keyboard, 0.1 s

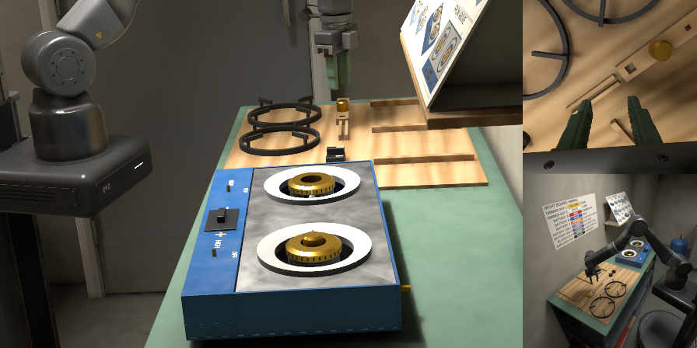R 134 480 1894, 0 100 -1, 61 1 79, 38. Base. Camera 1416, -3 34 94, 100 8 0

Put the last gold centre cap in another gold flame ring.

> d2 f6 w21
